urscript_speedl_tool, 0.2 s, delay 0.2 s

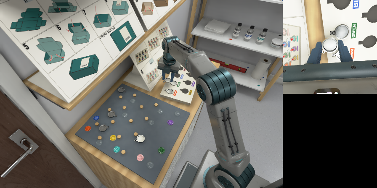R 124 701 712, 1 100 0, 92 -1 -40, 36. Base. Camera 763, -3 76 65, 100 4 0

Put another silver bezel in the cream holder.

speedl(in_tool([0.082, 0.017, 0.007, -0.01, 0.02, 0.72]), a=5)
rq_move(194)
set_base([0.000, 0.000, 0.00])
